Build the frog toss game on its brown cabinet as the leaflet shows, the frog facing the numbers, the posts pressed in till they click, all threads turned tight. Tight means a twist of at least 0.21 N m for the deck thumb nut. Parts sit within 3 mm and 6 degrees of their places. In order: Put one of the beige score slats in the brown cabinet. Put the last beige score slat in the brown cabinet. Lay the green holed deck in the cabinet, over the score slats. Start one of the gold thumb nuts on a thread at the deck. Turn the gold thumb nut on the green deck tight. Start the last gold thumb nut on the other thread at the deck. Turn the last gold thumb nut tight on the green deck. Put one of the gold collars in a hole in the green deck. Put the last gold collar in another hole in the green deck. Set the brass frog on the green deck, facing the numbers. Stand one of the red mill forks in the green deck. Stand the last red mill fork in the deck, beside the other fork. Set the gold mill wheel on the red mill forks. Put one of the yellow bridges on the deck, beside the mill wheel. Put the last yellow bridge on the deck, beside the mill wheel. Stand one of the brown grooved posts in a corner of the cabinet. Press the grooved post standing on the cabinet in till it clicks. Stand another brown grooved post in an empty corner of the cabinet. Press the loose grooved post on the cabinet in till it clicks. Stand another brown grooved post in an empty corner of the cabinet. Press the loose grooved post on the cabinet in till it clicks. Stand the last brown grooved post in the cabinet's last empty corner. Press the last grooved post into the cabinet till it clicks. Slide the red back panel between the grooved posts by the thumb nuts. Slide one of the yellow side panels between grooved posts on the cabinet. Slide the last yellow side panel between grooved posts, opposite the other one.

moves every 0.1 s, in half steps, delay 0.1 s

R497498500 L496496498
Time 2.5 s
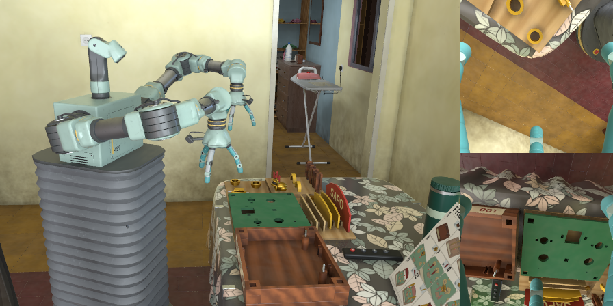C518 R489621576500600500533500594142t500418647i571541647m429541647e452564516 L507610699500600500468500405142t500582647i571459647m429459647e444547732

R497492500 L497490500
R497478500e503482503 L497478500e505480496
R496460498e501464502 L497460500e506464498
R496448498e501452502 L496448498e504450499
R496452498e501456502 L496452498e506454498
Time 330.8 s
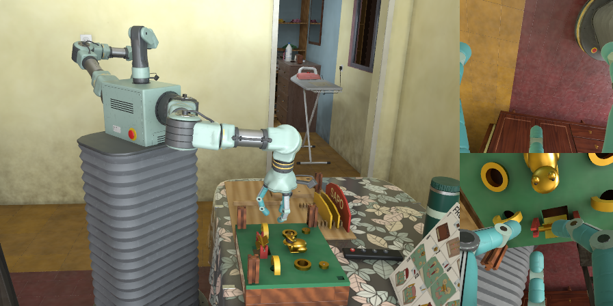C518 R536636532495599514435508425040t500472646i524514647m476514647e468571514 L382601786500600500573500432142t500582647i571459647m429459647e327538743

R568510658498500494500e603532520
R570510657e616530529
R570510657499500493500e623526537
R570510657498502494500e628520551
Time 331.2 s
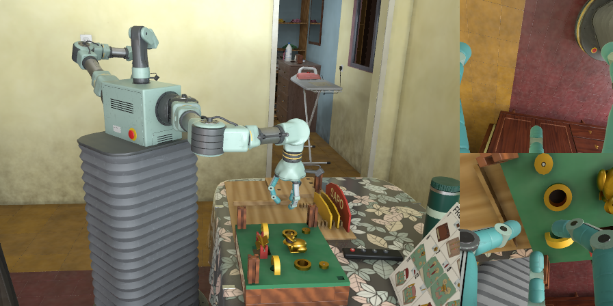C518 R548638558498599512435508425040t500472646i524514647m476514647e485576517 L382601786500600500573500432142t500582647i571459647m429459647e327538743

R570510657498502494500e631514564
R570508657498500494500e634510577
R570508657498500494500e633504588
R570508657498500494500
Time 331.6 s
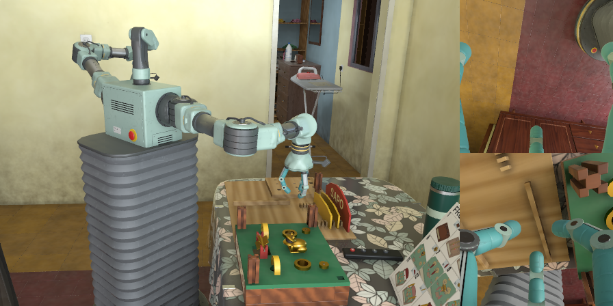C518 R560641585501599511435509425040t500472646i524514647m476514647e507578527 L382601786500600500573500432142t500582647i571459647m429459647e327539743

R568510658498500494500
R568510658498500494500
R567510657498500494500
R570508657498502494500e600496640
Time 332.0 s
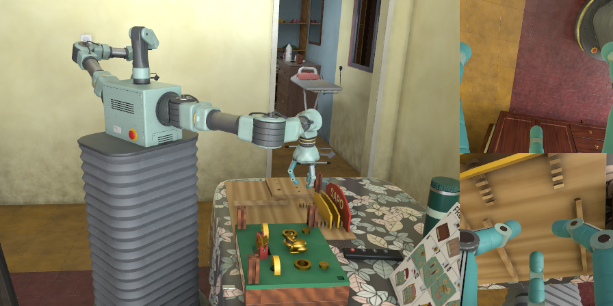C518 R571643611503600509435509425040t500472646i524514647m476514647e528578545 L382601786500600500573500432142t500582647i571459647m429459647e327538743

R570508657498502494500e589496649
R570510657498502494500e576498657
R569512655497500493500e565498663
R569514655498500491500e551506672
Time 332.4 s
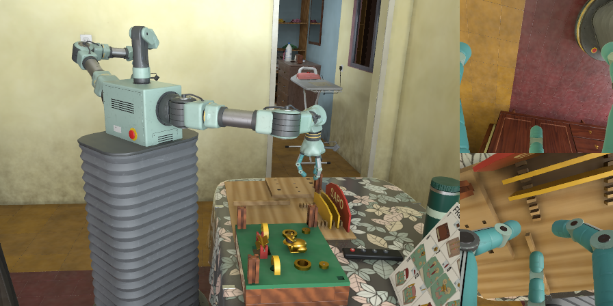C518 R583645637506600507434509425040t500472646i524514647m476514647e543577569 L382601786500600500573500432142t500582647i571459647m429459647e327538743

R565516651
R560522642498500494500
R548528613
R535532582499500496500
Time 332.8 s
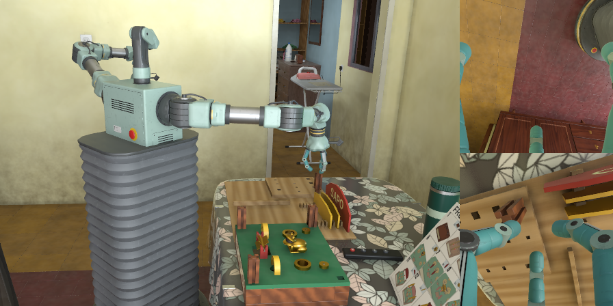C518 R594648662509599506435510425040t500472646i524514647m476514647e550579597 L382601786500600500573500432142t500582647i571459647m429459647e326538742

R520524543
R509512518
R501500502500500497500
R500498497
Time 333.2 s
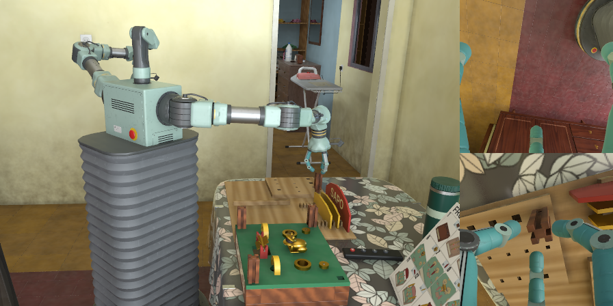C518 R598652671510599505435511425040t500472646i524514647m476514647e550582611 L382601786500600500573500432142t500582647i571459647m429459647e326538742

hold
hold
R500518497t500499500i501500500m499501500
R500536497
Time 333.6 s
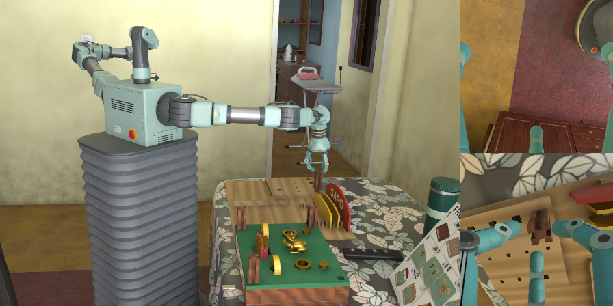C518 R598652670511599505435511425040t500472646i524514647m476514647e550582611 L382601786500600500573500432142t500582647i571459647m429459647e326538742

R499548496
R497546497m499500500
R499530498
R499514498
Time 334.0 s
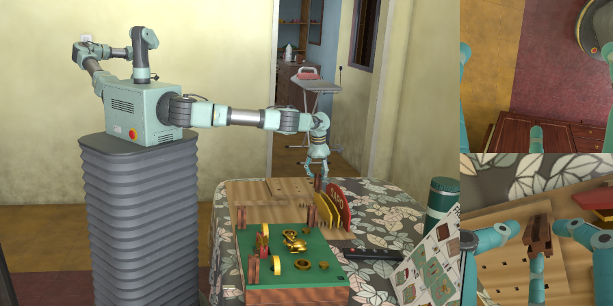C518 R598660670511599505435511425042t500471646i525514647m475515647e550586612 L382601786500600500573500432142t500582647i571459647m429459647e326538742

hold
hold
hold
Rt500508500i492496500m507496500
Rt500512500i489494500m511494500
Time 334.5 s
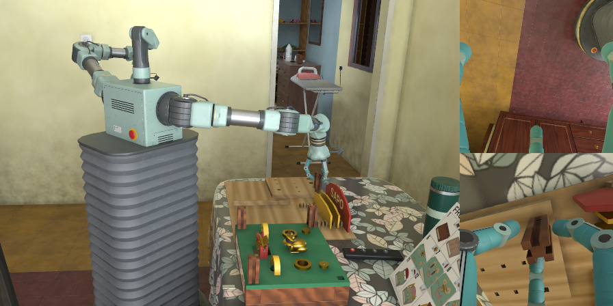C518 R598661670511599505435511425042t500471646i525514647m475515647e549587612 L382601786500600500573500432142t500582647i571459647m429459647e326538742

Rt500512500i489494500m511494500
Rt500501499i497498498m503498498
Rt500506496i490494494m510494494
Rt500512493i483490489m517489489
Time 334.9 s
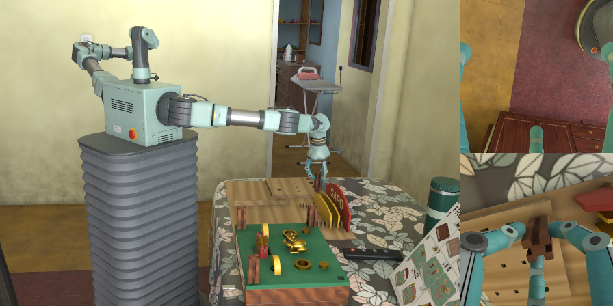C518 R598661670511599505435511425031t500477648i520512648m480512648e549587612 L382601786500600500573500432142t500582647i571459647m429459647e326538742

R499486498t500515492i482490489m518489489
R499462498t500514493i483490490m517490490
R496432485500502500500m517490491
R494406461500508500500i484490491
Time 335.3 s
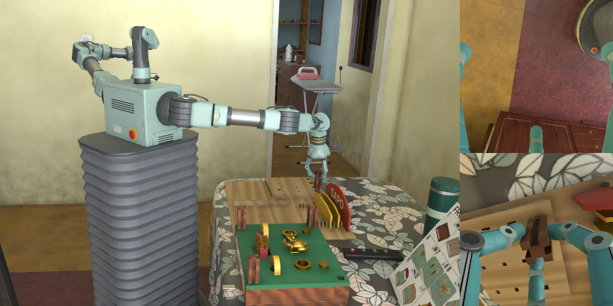C518 R598657670511599505435511425028t500478646i518511646m481511646e550584611 L382601786500600500573500432142t500582647i571459647m429459647e326538742

R488402422500518500500
R484416382500528500500
R479442350500536500500
R476462334500542500500
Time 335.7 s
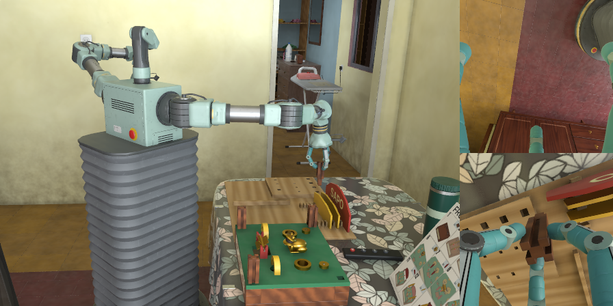C518 R597644657512599504427511432028t500478646i519510646m481512646e550578600 L382601786500600500573500432142t500582647i571459647m429459647e326538742

R477478328500544503500
R477486328500544503500
R476492330500542503500m516488491
R474492328500542500500
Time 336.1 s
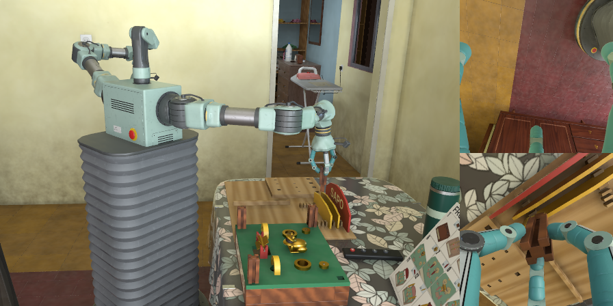C518 R593640629512599501413511452028t500478646i519510646m481512646e545576575 L382601786500600500573500432142t500582647i571459647m429459647e326538742

R474492328500542500500
R476492327500544500500
R476494327498544501500
R476494327498544501500
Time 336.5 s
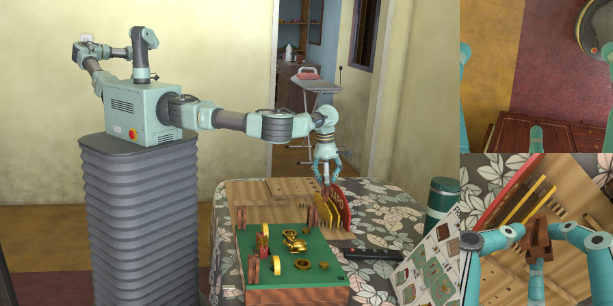C518 R590639601512599499404511475028t500477646i518510646m481511646e535577554 L382601786500600500573500432142t500582647i571459647m429459647e326538743

R476494330498542501500
R476492330500542500500e424512428
R474492328500542500500e426514434
R476492327500544500500e431514443
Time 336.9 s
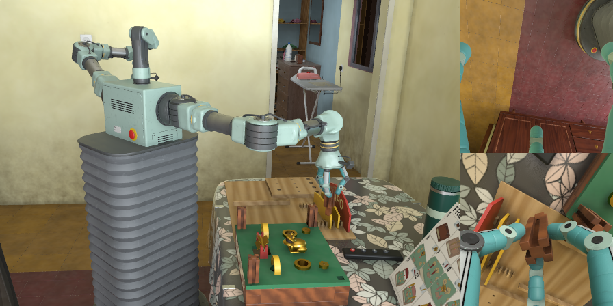C518 R586638572511599496401511499028t500477646i518510646m481511646e522578539 L382601786500600500573500432142t500582647i571459647m429459647e327538743

R474494328498544501500e435508452
R476494330497544500500e446506461
R476494330497542500500
R476494330500542500500
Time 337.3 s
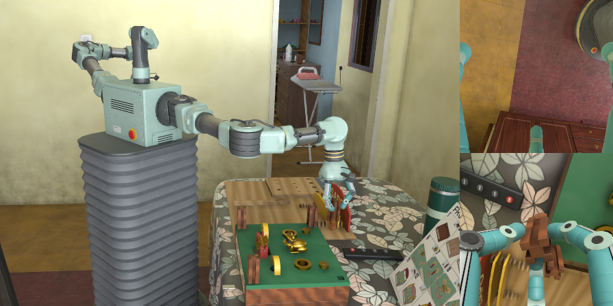C518 R583638544509599493403511524028t500477646i518510646m481511646e511580530 L382601786500600500573500432142t500582647i571459647m429459647e327538743

R476494327500542500500
R474496328500542500500e485498491
R474498331497542500500
R476504337497542500500
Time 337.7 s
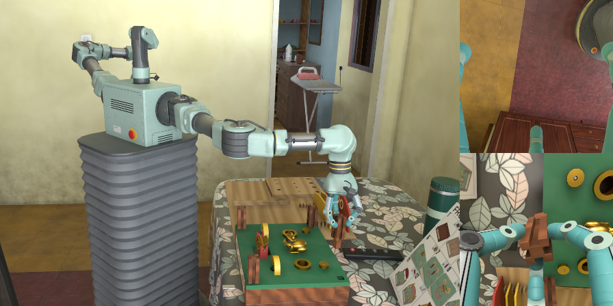C518 R579637515507599492412510546028t500477646i518510646m481511646e505580526 L382601786500600500573500432142t500582647i571459647m429459647e327538743

R479512360497536500500
R485520389497528500500i485489492
R489520429499518498500
R494512464
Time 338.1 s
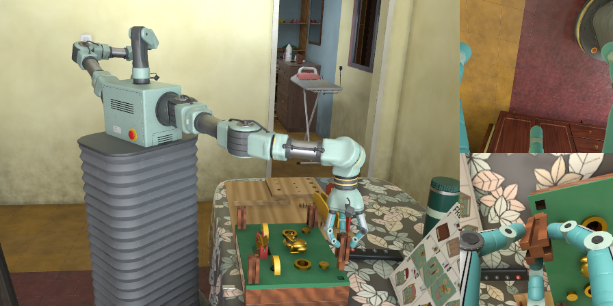C518 R576640492505599490423510563028t500477646i519510646m481511646e509580529 L382601786500600500573500432142t500582647i571459647m429459647e327538743

R496504485
hold
hold
hold
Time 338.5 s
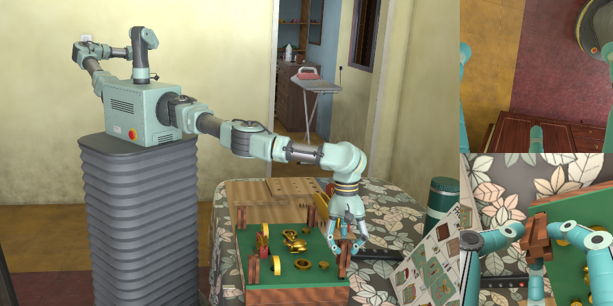C518 R576642489505599489425511565028t500477646i519510646m481511646e512580530 L382601786500600500573500432142t500582647i571459647m429459647e327538743

hold
hold
R498496501
hold
Rm515488491
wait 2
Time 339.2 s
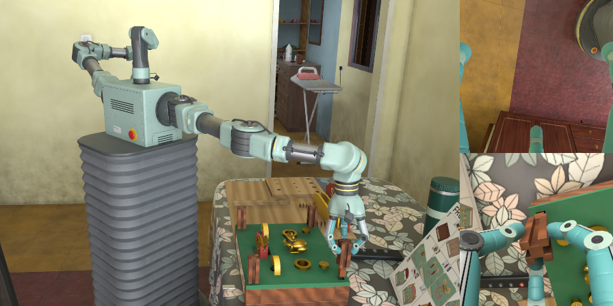C518 R576642490505599489425511565028t500477646i519510646m481511646e512580530 L382601786500600500573500432142t500582647i571459647m429459647e327538743

R496498501
R497502503500502500500
R498506504
R498510504501502502500
